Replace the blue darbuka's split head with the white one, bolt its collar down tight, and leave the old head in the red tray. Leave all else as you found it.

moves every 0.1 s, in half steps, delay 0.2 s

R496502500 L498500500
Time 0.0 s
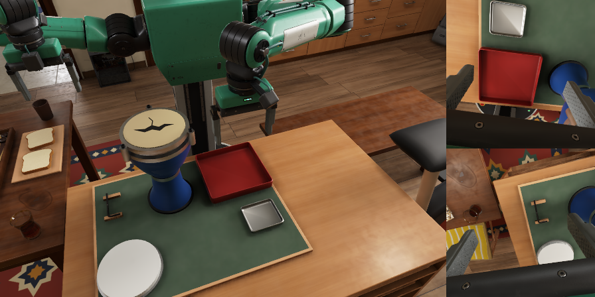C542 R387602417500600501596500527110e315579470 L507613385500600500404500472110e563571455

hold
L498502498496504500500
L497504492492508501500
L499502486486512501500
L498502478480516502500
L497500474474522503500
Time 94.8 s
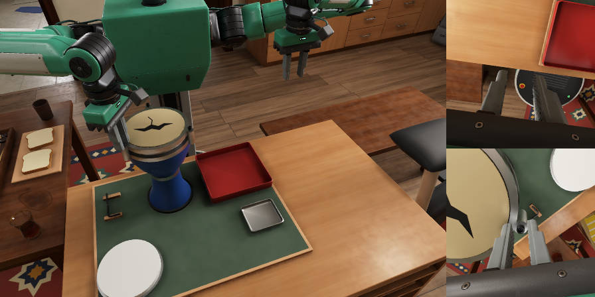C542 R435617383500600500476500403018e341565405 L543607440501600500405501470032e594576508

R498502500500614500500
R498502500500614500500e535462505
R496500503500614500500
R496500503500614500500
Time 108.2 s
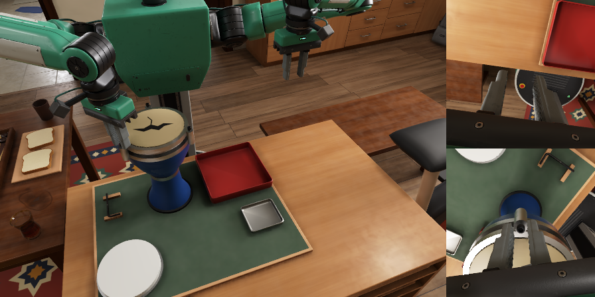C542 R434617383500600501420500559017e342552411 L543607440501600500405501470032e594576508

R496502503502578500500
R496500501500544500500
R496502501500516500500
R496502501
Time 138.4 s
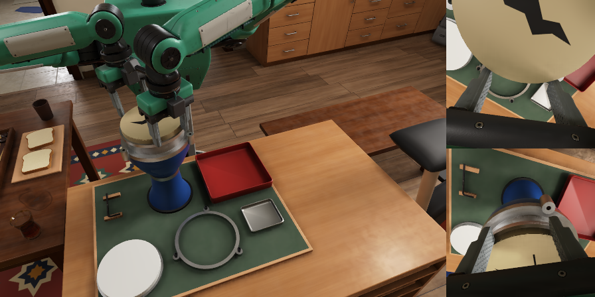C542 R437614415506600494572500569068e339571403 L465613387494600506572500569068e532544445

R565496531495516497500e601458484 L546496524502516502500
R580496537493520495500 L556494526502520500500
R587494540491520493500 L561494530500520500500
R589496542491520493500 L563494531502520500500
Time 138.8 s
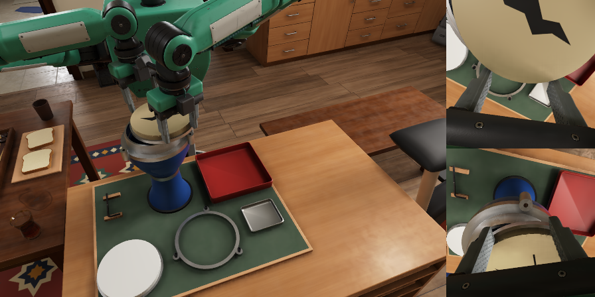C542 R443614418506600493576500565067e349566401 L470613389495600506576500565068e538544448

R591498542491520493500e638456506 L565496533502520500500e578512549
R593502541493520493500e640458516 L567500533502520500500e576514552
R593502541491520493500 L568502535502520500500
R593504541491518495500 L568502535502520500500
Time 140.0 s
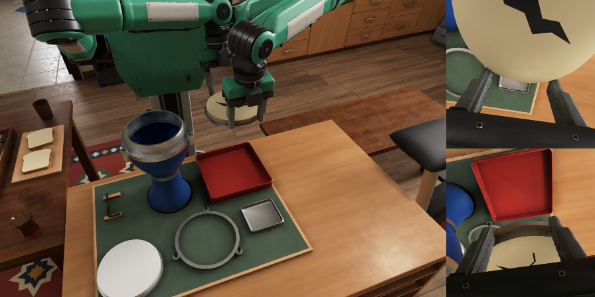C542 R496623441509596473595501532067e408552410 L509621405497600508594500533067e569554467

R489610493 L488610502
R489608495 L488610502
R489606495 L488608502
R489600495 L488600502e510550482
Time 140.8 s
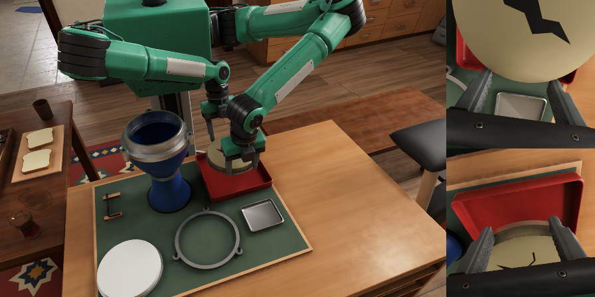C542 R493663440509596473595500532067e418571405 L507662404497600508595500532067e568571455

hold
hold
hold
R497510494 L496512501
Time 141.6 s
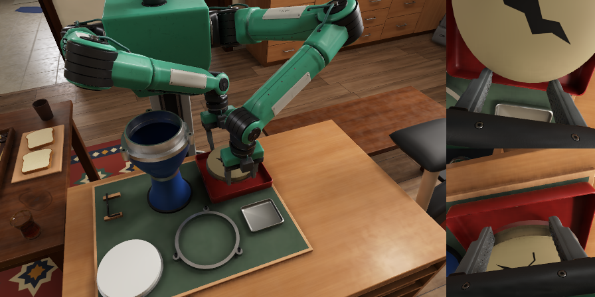C542 R493673440510596473595500532067e420575404 L506671404497600508595500532067e567574452

R499534496 L497536505
R497524496 L497524505
R497514496498500500527 L497514505500500500527e520524513
L496506503e520520515
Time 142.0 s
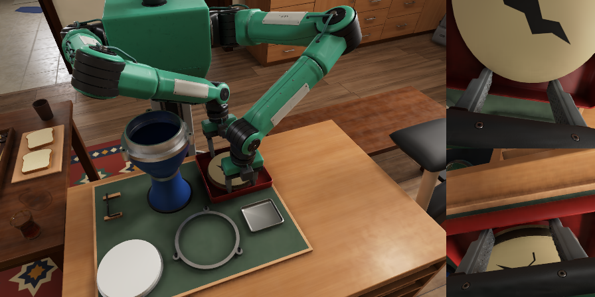C542 R493682440510596473595500532067e423581404 L506680404497600508595500532067e567579450

R496504501 Le518512516
L498500498
R496500503 L498502498
hold
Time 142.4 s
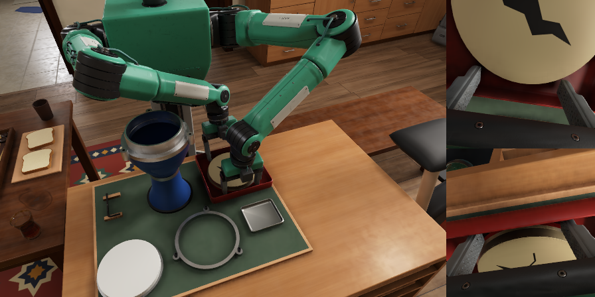C542 R493683439509596472595500533094e423582404 L506681404497600508595500532094e567581450

hold
hold
R496486501 L498484500
R496468503500504500500 L498468500
R495458505502516500500 L496470501502494500500
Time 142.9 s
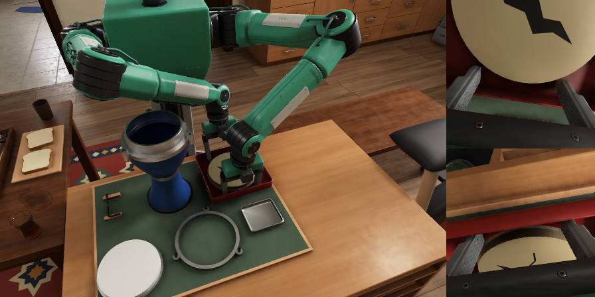C542 R493683439509596472595500532094e423582404 L506681403497600508595500532094e567581449

R495452507504530499500e514480512 L496484503502490500500
R495430507504538501500e512466516 L498490500502488500500
R495404509504540501500 L500488500502486500500
R494392513504540501500 L500482500502486502500
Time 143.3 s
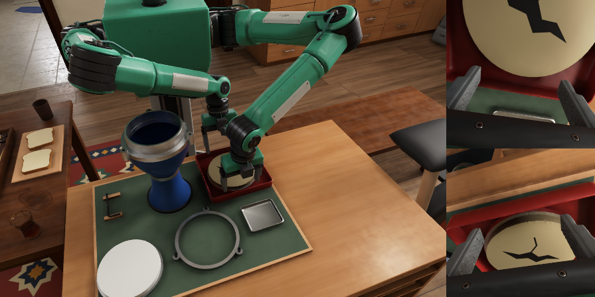C542 R492676440507596472597500525094e421577405 L506676404497600509594500535094e567579451

R492390515504538499500 L502476500502486502500
R492390515504538499500 L504476497504488501500
R494390513506538499500 L506476497504488501500
R493390511506540499500 L510476499502486502500
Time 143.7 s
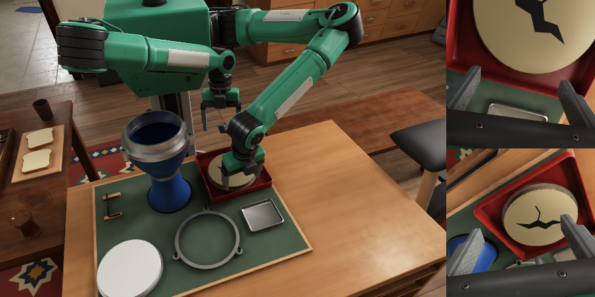C542 R492652442498597475600500493094e418566407 L506672403495599510589500545094e568577452

R492392511504540499500e504450530 L512474498502486500500
R476402503504538499500e494452525 L514476498502488500500
R456416490504538499500 L516476496502488502500
R432432473504538497500 L516478496502486502500
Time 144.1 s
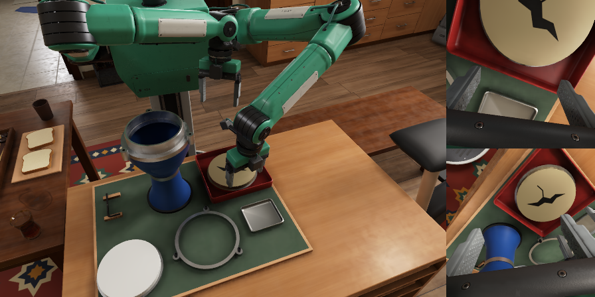C542 R491629445493598480593500464094e412555410 L509667403493599512585500553094e570575455

R414446462504538497500 L515478494502486502500
R407456455504538497500 L513480490502486502500
R408462451504540497500e424486495 L510482486502488502500
R413476440504540497500e427494496 L507484481502488502500
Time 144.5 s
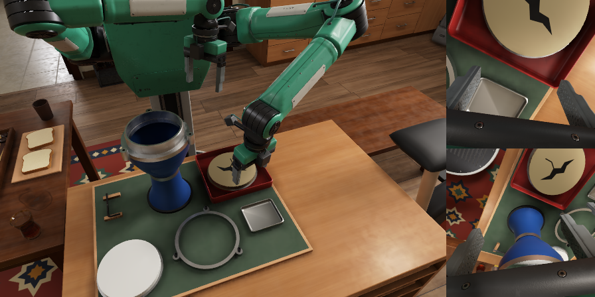C542 R478613440490598485580499440094e396547409 L513662402490599513579500561094e572574458

R415490431504538497500e428504494 L505484477502488502500
R417498425504538497500 L499486468502486502500
R416500423502538498500 L494486458502486502500
R416500423501540496500 L489490453502486502500
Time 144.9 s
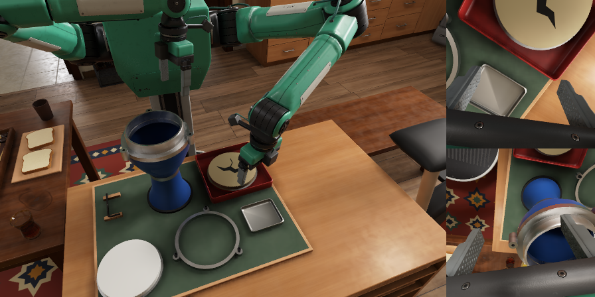C542 R462607430489599491562500421094e373547407 L515659398488598513574500568094e572573458

R419500425501540496500 L487490449502488502500
R418500423499538496500e445512510 L486490447500488502500
R420500423499538496500e451510511 L486490447500488502500
R424502420499538496500e459514508 L484492448500486502500
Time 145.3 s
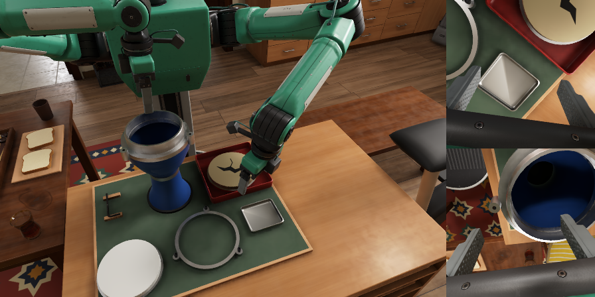C542 R442607411490599497533501406094e351552407 L514655388485598514566499575094e568574453

R429506413499538496503e470518504 L482492448502486502500
R436512408499538496500e482518501 L480492448502486502500
R440512406499538496500e492514497 L477492451500486502500
R442512407499538496500 L471496456500488502500
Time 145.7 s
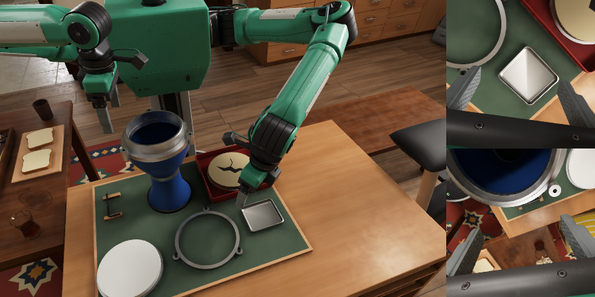C542 R427608394493600500506500400097e335557411 L511653376482597514558500581094e561575446

R440512406497540496504 L466498462500488502500
R440514406497540494500 L459498466500486502500
R443514411497538494500 L455498468500486502500
R456510430497538496500 L450502473500488502500
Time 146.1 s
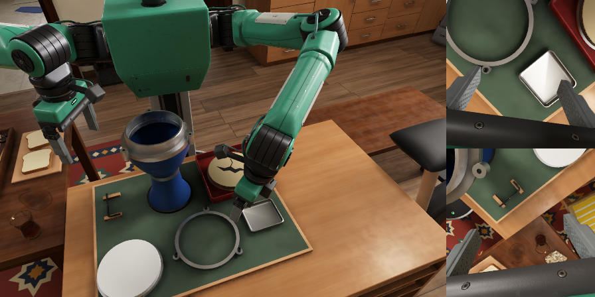C542 R416610376495600501481501402101e329563412 L506652367479597513551499586094e554577440

R471508452497542496500e521492491 L448502477500488502500
R487504478498564498500 L446502477500486502500
R495500495498588500500 L444502478500486502500e473510484
R498502502500598500500 L443504480501488504500e471506484
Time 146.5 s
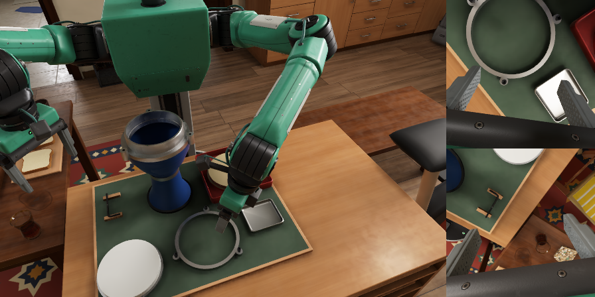C542 R405612358499600501449501414101e326566412 L496652360476596512542499591094e546579435

R498502502500600500500 L443504480501488504500e473512484
R496502503500602500500 L442504478500486502500
R496500501500600500500 L443504480500486502500
R498500500500586500500 L445504480500486502500
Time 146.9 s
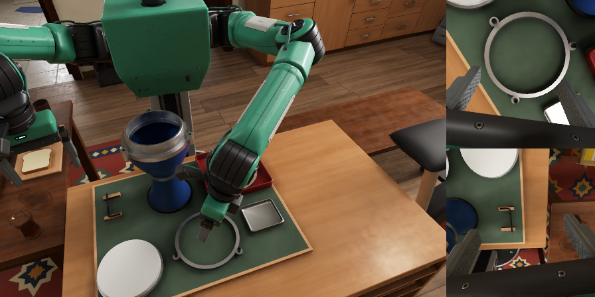C542 R404612357500600501410500456101e327562413 L486653356473596510534500594094e537579430

R498504500500568500500e530474496 L447506479500486502500
R499512496502552500500 L447508479501488504500
R500526486502542498500 L449510483501488504500
R502550469504536497500 L455516484498486502500
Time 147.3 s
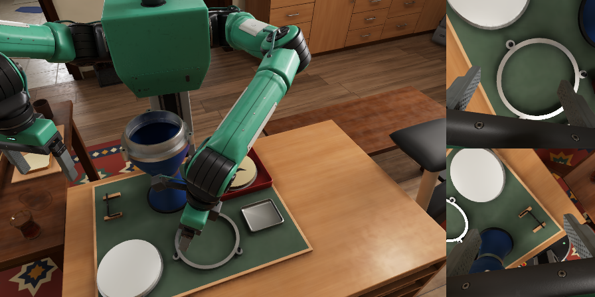C542 R404613357500600500404500527101e328559415 L473654350471595508523499597094e529582426

R504572455504536497500 L460522488498486502503
R506586445502536498500 L464530491501486504500
R508592442502536498500 L467534493501488504500
R506594443502536498500 L471536494500488502500
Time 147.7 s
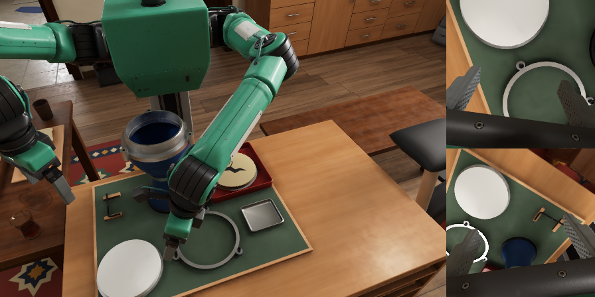C542 R405622351501600503416500554101e331562411 L464656347468595504513500599097e522585424

R507594449502536498500 L473538498500486502500
R509594462502536498500 L478540499498486502500
R513596480500536498500e548532471 L480538499498488502504
R515598494500536498500e541530476 L480538499500488502500
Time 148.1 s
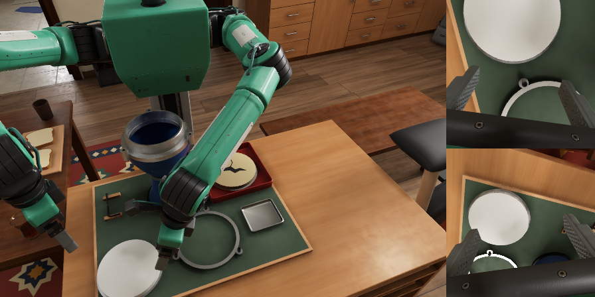C542 R407641339503600504433500574101e339571403 L457664345465594502503499600097e518590422

R514598502501536496500e537536477 L480536499501486504500
R513594506501538496500 L484528498499486504500
R513584506500538498500 L488520500498486502500
R511562505500536498500 L492514499500486502500
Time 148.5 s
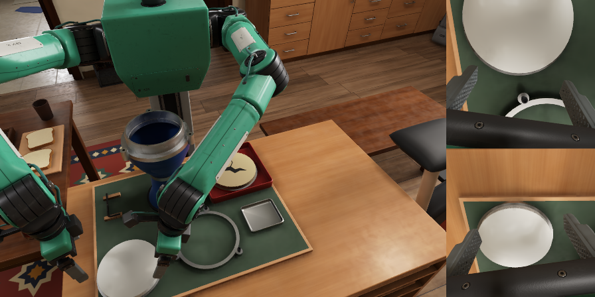C542 R410662336506600503455500589101e344579399 L454672345463593498494499600101e517594421

R505538503501532496500e519522489 L492512501500488502500
R500518502501522496500e513518492 L494508501
R496506503500508498500
R498502502
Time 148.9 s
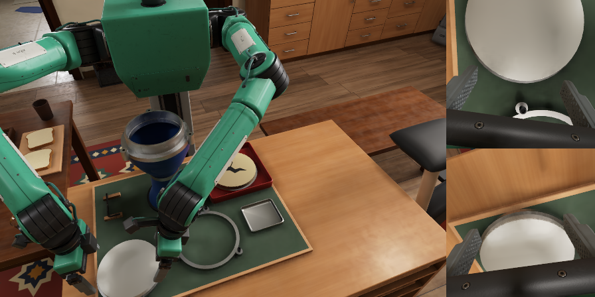C542 R413676337508600502480500598101e346585397 L452675344462592494484499599101e517595421

hold
hold
hold
R496508503 L498508500
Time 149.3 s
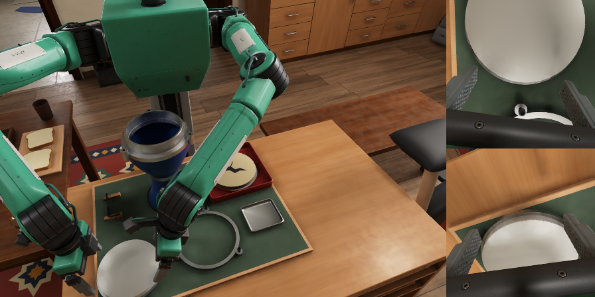C542 R413676337509600502484500599101e345586397 L452676344462592494483499599101e517595421

R496516503500500500496 L500518500498498500496
R497526505 L502528500
R498530502500500502497 L502530498500500500497
R498526502 L500526500
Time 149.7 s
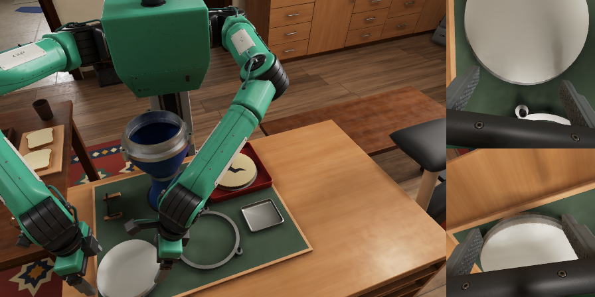C542 R413678337509600502483500599097e345587397 L452677344462592493483500599097e517596421

R496516503 L498518502
R496508503 L498508502
hold
hold
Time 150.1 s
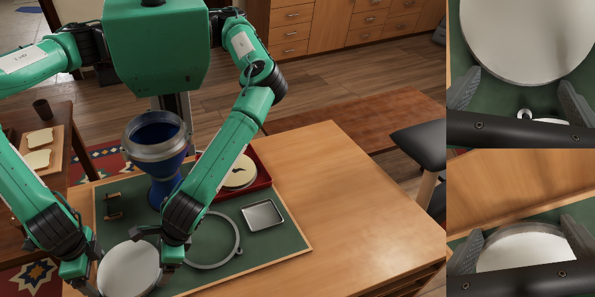C542 R413683337508600502483499599094e346589396 L453683344461592494483500599094e517599421

R498500500498500498486 L498502500500500500486
hold
R496502501500500500500 L498500500
hold
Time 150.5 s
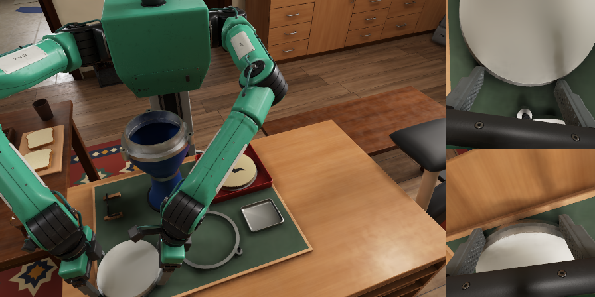C542 R413683337508600501483500599081e346589396 L453683344461592494483500599080e517599421

hold
hold
R498500502500500500487 L498500502498500500487
hold
hold
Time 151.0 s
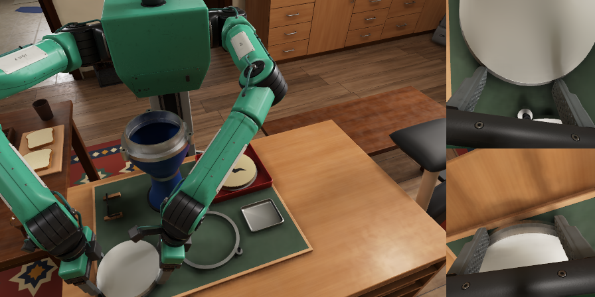C542 R413683337508600502483500599080e346589396 L453683344461592494483500599080e517599421

hold
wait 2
R500498502
R500496502 L494496499
R500490502 L494488499
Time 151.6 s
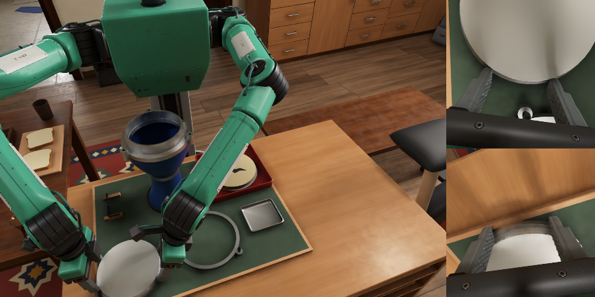C542 R412683337508600501484500599067e346589396 L453683344461592493483500599067e517599421

R501480504 L494478501
R501474504 L494474501
R501476504 L494476501
R503484504 L494484501
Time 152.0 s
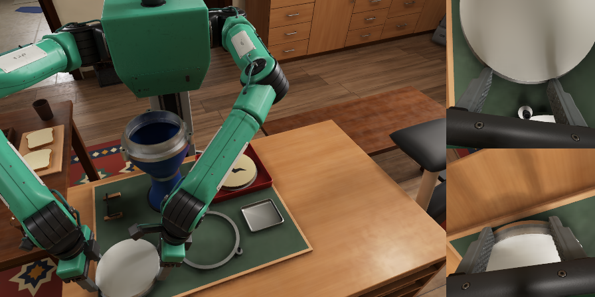C542 R412681337508600501484500599067e346588397 L453680344461592493483500599067e518598421

hold
hold
hold
R501488504 L494486501
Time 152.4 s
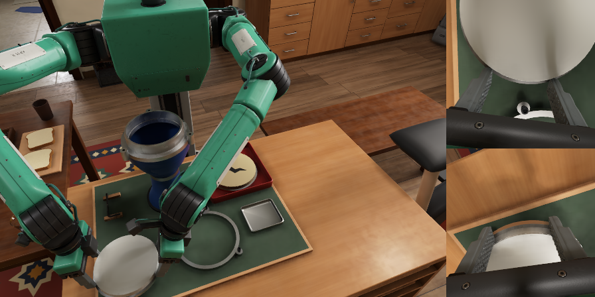C542 R412677337508600501484500599067e345586397 L453677344462592493483500599067e518595421

R501470504 L494468501
R501442504 L494440501
R501418504 L494418501
R501400504 L494398501
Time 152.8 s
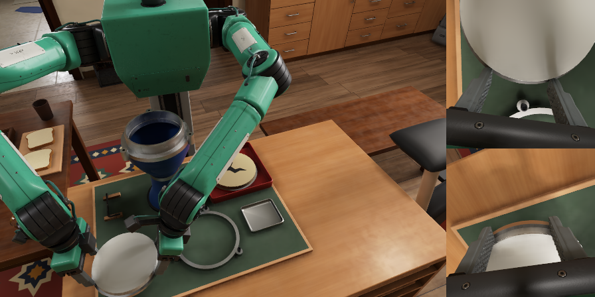C542 R412673337508600501484500599067e344584398 L453673344462592493484500599067e519593422

R501392504 L492390501
R501388504e518446510 L492386501
R501386504e522444511 L492388501
R501386504e524448511 L492386501
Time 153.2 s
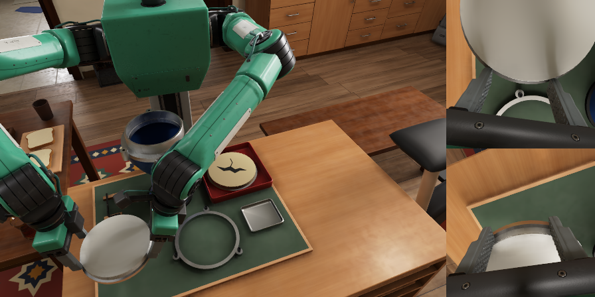C542 R412652337508600501484500599067e342576401 L453651344462592493484501599067e520582424

R501386504e525452508 L492386501
R501388504e527454508 L492386503
R503392510e529456508 L493392507
R508412525e524458513 L499412522
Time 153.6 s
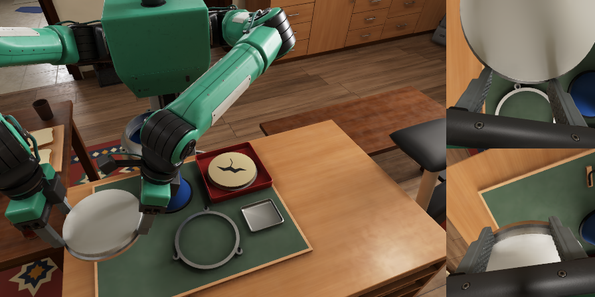C542 R412631337508600501484500599067e342565404 L453631344462592493483501599067e519571427

R513432547 L504432542500498500500
R521462574 L514460569501498496500
R527482593 L521480590503498490500e572444552
R531498605 L523494602504500485500e571444559
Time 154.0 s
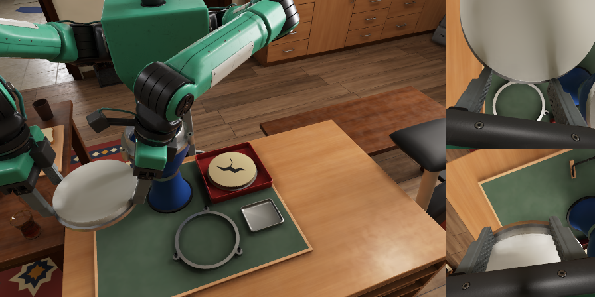C542 R414612341508600501484500599067e342557408 L454612349462592493483501599067e521561431

R530502609 L523498606504500485500e569448561
R530504609 L523502606502498486500
R530504609 L523502606502498486500
R529504605 L523502602504500485500
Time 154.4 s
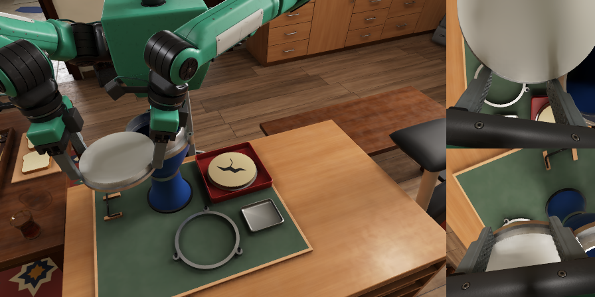C542 R421610364508600501484501599067e336552414 L461609371472596495483500599067e532548442

R526504599 L522502596504500485500
R525510587 L518506584504498485500
R519512574502498500500 L514510571502498486500
R515514561 L510512557502498488500
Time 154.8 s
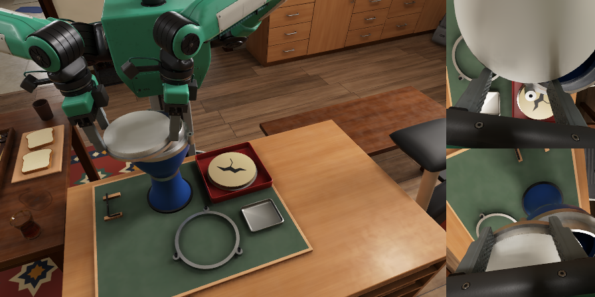C542 R427611384508600500484501599067e333549418 L467610392483598497484501599067e539539453

R513514549 L509512545503498492500
R509512535 L505510532
R505508523 L501506520
R502504514 L497502510500500500500
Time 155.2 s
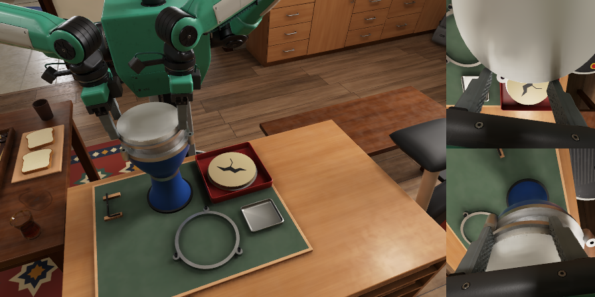C542 R430613395507600501484500599067e333547419 L469612402491600498483500599067e540534459

hold
hold
hold
L496504499
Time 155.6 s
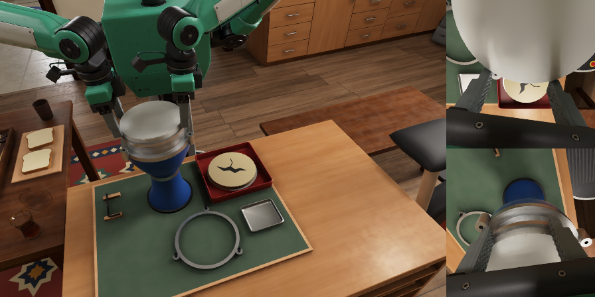C542 R431614397508600501484500599067e334546419 L470613405492600499484500599067e541533460

R501504504500500500500 L496508501498498502500
R500508502500500502500 L494512501499498504500
R500510502e537486491 L494514501
R498514502e535488491 L494516499
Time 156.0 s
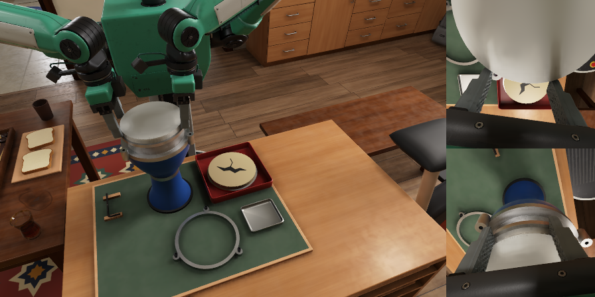C542 R431614397507600501484500599067e334546419 L470613405491600498483500599067e542534460

R499518504 L494518499
R499522504 L494520501
R500522502 L494520501
R500516502 L494516501
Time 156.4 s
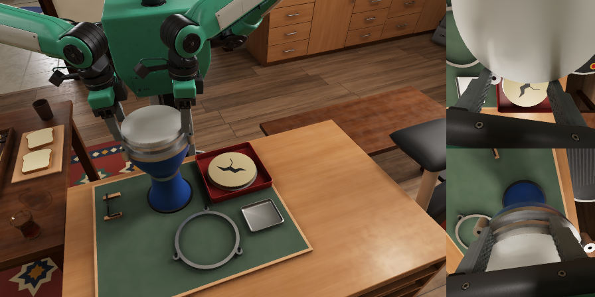C542 R431617397506600501484500599067e335546419 L470617405490600498483500599067e542535459

R500510502500498500527 L494510499500500502527
R499504504 L496504501
R496502503
hold
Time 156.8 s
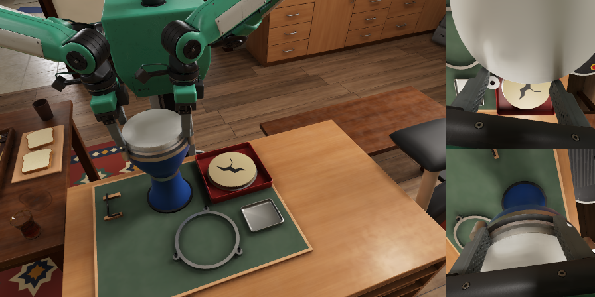C542 R431620397506600501483500599078e335547418 L470620405490599498483500599073e542536458

R494502501 L500500502
hold
hold
hold
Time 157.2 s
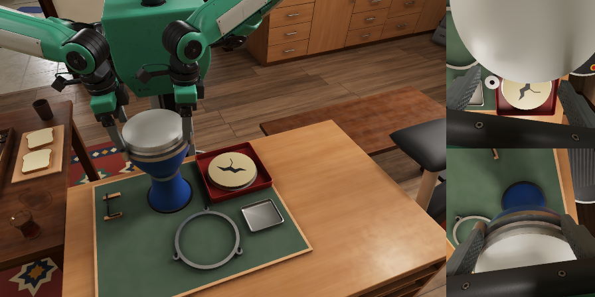C542 R431620398506600501483500599094e335547418 L470620405489599498483500599094e543536458

R496494501500498498500 L496494501498504500500
R498486500499494496496 L496486499498508502495
R501478494501492496500 L503476492500510502500
R508472483502492498488 L511470480500512502485
R517474461500492498500 L523470460500512502500
